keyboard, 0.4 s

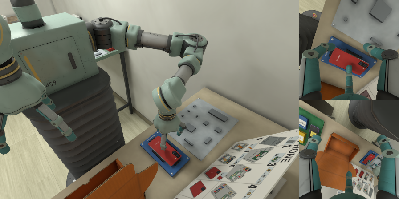R -273 310 254, 0 100 0, 75 0 67, 142, tips 0 -82 147, 71 41 147, -71 41 147. L 49 559 402, 4 99 13, 98 -7 19, 79, tips 0 48 146, 41 -24 146, -41 -23 147. Base. Camera 608, -3 66 75, 100 4 0

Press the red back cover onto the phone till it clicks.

L> f9
